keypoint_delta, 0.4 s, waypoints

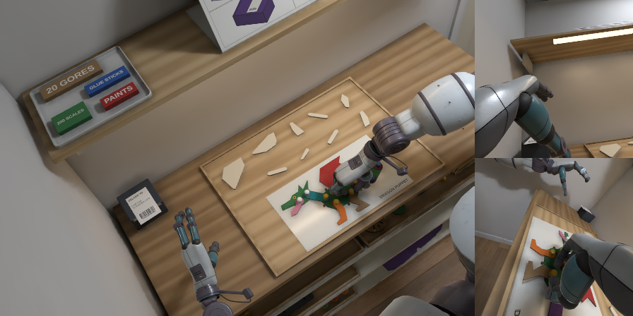R 142 1376 755, 0 100 1, -98 0 -20, 11, tips 24 36 133, 26 79 136, 9 54 90. L -298 1231 583, -9 40 91, 42 85 -33, 119, tips 22 14 152, 30 -130 154, 6 -130 154. Base. Camera 1402, -13 83 55, 99 16 0

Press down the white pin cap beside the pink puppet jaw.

R498474498487500499495498505t500501500i500500499m500500503 L500500500i500500500m500500500 B500500500
